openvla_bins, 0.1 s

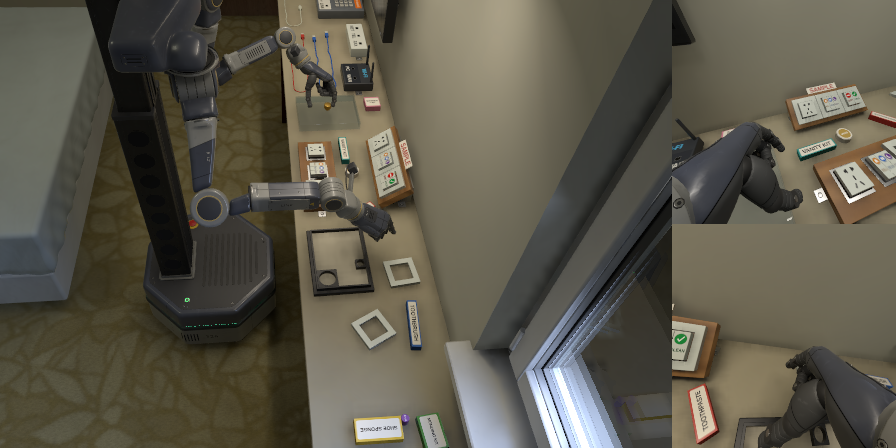R 110 9 1619, 3 34 94, 97 22 -11, 69, tips 16 -12 123, 15 101 125, 6 43 74, -9 40 66, -21 39 60. L -48 -400 1892, 1 95 32, -99 5 -11, 40, tips 15 -9 125, 15 -84 125, 6 -44 74, -10 -40 66, -21 -39 60. Base. Camera 1327, 6 -64 -77

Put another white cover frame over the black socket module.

131 132 124 129 137 139 185 128 128 128 128 128 128 128 128 128 128 128 128 128 128 128 128 128 128 128 128 128 106 128 128 128 128 128 128 128 128 128 128 128 128 128 128 128 128 128 128
